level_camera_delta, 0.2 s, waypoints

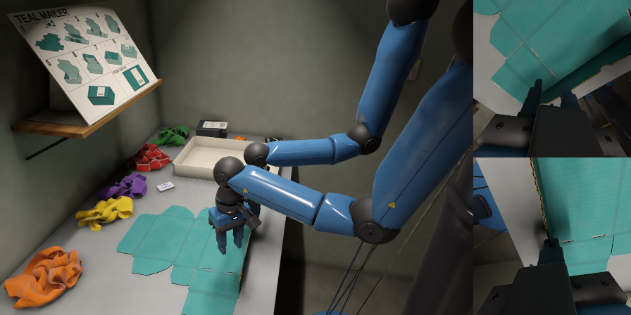R 61 671 823, 0 100 0, -98 0 20, 3. L -13 627 659, 0 100 1, 87 0 49, 36. Base. Camera 1548, 0 48 87, 100 -1 0

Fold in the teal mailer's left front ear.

R500501500500500500498 L513493479499537500500 B500500500
